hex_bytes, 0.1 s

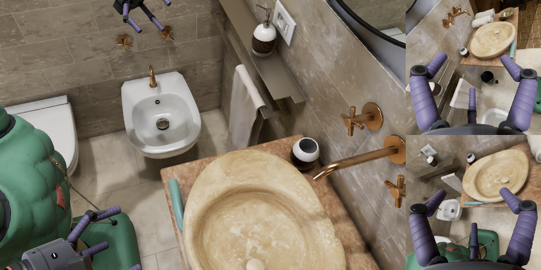R -140 558 171, 69 48 54, 63 -3 -78, 102. L -118 525 728, 65 34 -68, -71 -3 -70, 102. Camera 893, 0 82 57, 100 0 0

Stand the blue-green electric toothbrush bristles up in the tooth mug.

800800800800800800002800800800800800800000
